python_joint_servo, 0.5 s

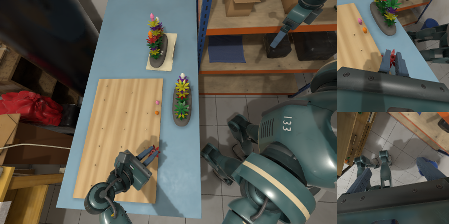R joints -8 121 35 125 -51 91 -133, 307 -282 200, 0 0 -100, 0 -100 0, 110. L joints 77 100 -70 103 -37 86 -78, 336 381 140, 9 -76 -64, -99 -12 0, 13. Torso joints 232. Base. Camera 234 335 681, 30 -17 -94, -68 -73 -9
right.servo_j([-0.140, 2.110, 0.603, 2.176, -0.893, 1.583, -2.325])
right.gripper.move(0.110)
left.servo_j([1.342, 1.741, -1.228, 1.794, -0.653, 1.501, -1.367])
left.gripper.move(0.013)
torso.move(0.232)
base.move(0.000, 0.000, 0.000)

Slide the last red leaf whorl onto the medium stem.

left.servo_j([1.403, 1.508, -1.075, 1.912, -0.721, 1.425, -1.005])
left.gripper.move(0.000)
